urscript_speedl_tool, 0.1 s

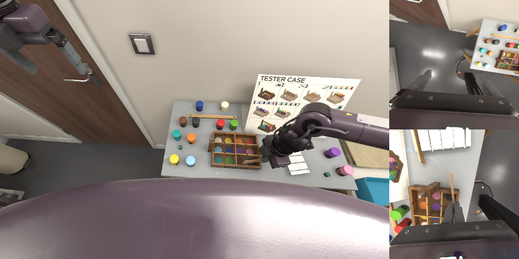R 286 611 185, 0 100 0, 12 0 -99, 3. L -333 256 302, 0 100 0, 100 0 0, 110. Base. Head 0 62. Camera 729, 0 88 47, 100 0 0

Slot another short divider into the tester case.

speedl(in_tool([-0.157, -0.066, -0.016, 0.00, 0.01, -0.31]), a=5) # right
rq_move(255) # right
speedl(in_tool([0.005, -0.005, 0.003, 0.00, 0.00, 0.00]), a=5) # left
rq_move(0) # left
set_base([0.000, 0.000, 0.00])
set_head([0.00, 0.00])
